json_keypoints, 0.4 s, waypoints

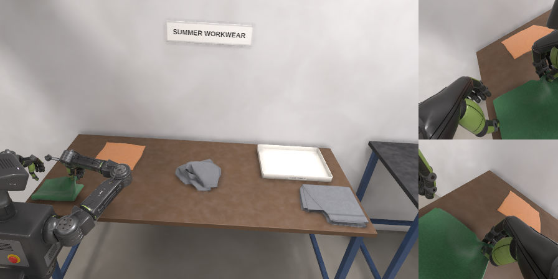R 493 0 78, -6 13 -99, 99 13 -5, 1, tips 16 39 123, 21 56 126, 2 54 126, -13 48 122, -28 49 110. L 456 160 113, 10 -16 -98, -99 -12 -8, 49, tips 15 -15 124, 21 -79 125, 4 -79 125, -13 -79 121, -28 -82 109. Base. Camera -759 -790 1154, 85 5 -52, 8 -100 5
{"right": {"points": [500.1, -15.5, 197.2, 482.4, -1.5, 78.9, 502.7, 1.1, 77.9], "thumb": [16.1, 39.5, 123.4], "index": [20.7, 55.6, 126.0], "middle": [1.9, 54.3, 126.1], "ring": [-12.9, 47.7, 121.8], "little": [-27.6, 49.2, 109.6]}, "left": {"points": [443.9, 179.5, 230.9, 421.3, 156.0, 110.3, 489.9, 164.0, 115.8], "thumb": [14.7, -14.7, 124.2], "index": [21.2, -78.9, 125.3], "middle": [4.1, -79.0, 125.0], "ring": [-12.8, -79.5, 121.5], "little": [-27.6, -81.5, 109.3]}, "base": [0.0, 0.0, 0.000]}

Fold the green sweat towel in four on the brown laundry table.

{"right": {"points": [480.6, -19.0, 211.2, 462.9, -5.2, 92.9, 482.7, -2.5, 91.9], "thumb": [21.0, 76.5, 102.4], "index": [19.3, 30.4, 113.7], "middle": [4.9, 39.3, 119.1], "ring": [-12.8, 47.6, 121.6], "little": [-27.4, 49.8, 109.5]}, "left": {"points": [444.6, 179.2, 231.3, 422.0, 155.7, 110.8, 490.5, 163.8, 116.2], "thumb": [14.8, -14.6, 124.3], "index": [21.1, -78.1, 125.3], "middle": [4.2, -78.6, 125.0], "ring": [-12.8, -78.9, 121.5], "little": [-27.6, -81.7, 109.3]}, "base": [-0.1, 0.3, 0.000]}
